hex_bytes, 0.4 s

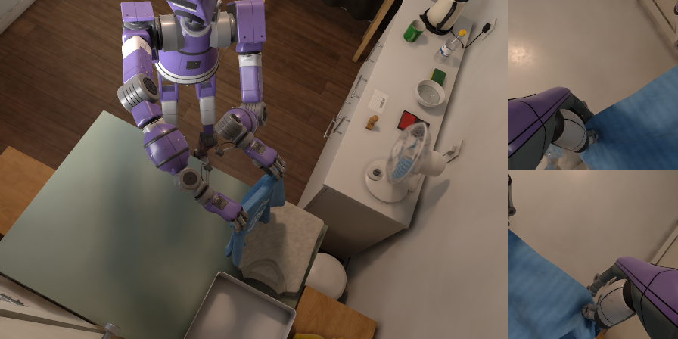R 162 1249 361, 46 84 -29, 71 -55 -44, 0, tips 20 42 123, 27 58 125, 2 57 127, -13 50 122. L 267 1250 529, 47 83 -29, -71 55 44, 2, tips 15 -54 120, 21 -72 125, 4 -71 125, -12 -69 121. Base. Camera 2426, 15 91 40, 99 -16 0

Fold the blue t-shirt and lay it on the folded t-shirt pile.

7BB877885801894714FF08008008008008008008008008008008008008588438137E875E723FFF800800800800800800800800800800800800800800800
